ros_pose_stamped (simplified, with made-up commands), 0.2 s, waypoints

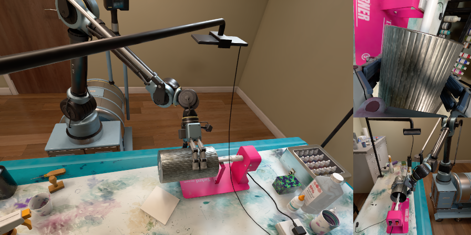R 778 497 125, 71 0 -70, 70 0 71, 114. Camera 1175 284 679, -76 23 -61, 21 97 11
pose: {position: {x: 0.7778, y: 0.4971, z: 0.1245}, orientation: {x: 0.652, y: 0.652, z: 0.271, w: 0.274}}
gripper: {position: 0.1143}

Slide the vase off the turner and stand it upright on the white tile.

pose: {position: {x: 0.7768, y: 0.4653, z: 0.1244}, orientation: {x: 0.652, y: 0.652, z: 0.271, w: 0.275}}
gripper: {position: 0.0998}
